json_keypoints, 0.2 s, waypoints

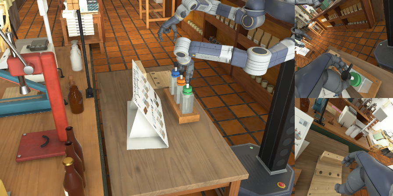R 545 -322 295, 0 0 -100, 93 -36 0, 59, tips 15 10 125, 24 84 125, 6 84 125, -10 40 66, -21 39 59. L 547 49 221, -1 -2 -100, 48 88 -2, 23, tips 16 -28 124, 24 -65 125, 5 -66 125, -10 -43 56, -22 -42 51. Base. Camera 995 1209 861, -17 -84 -52, -98 21 -2
{"right": {"points": [545.5, -321.7, 414.9, 508.4, -307.6, 295.0, 582.3, -335.7, 294.9], "thumb": [14.9, 10.0, 124.8], "index": [23.7, 83.9, 125.1], "middle": [5.9, 84.2, 125.5], "ring": [-9.7, 40.1, 65.7], "little": [-21.5, 38.9, 59.3]}, "left": {"points": [548.9, 51.3, 340.5, 557.6, 68.0, 220.1, 537.1, 30.6, 221.0], "thumb": [15.5, -28.0, 123.9], "index": [24.2, -65.3, 124.8], "middle": [5.1, -65.8, 124.9], "ring": [-9.9, -43.3, 56.2], "little": [-22.1, -42.0, 51.3]}, "base": [0.0, 0.0, 0.000]}

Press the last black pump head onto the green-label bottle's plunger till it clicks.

{"right": {"points": [546.3, -321.5, 415.0, 509.0, -307.5, 295.0, 583.3, -335.8, 294.9], "thumb": [15.1, 10.0, 124.8], "index": [23.7, 84.0, 125.1], "middle": [6.1, 85.2, 125.5], "ring": [-9.8, 40.0, 65.7], "little": [-20.6, 38.9, 58.6]}, "left": {"points": [549.7, 51.3, 338.0, 559.2, 70.1, 217.5, 536.4, 28.7, 218.5], "thumb": [15.5, -24.9, 123.9], "index": [24.2, -68.3, 124.8], "middle": [5.1, -68.8, 124.9], "ring": [-10.0, -43.5, 56.0], "little": [-21.8, -41.9, 51.6]}, "base": [0.2, 0.3, 0.000]}
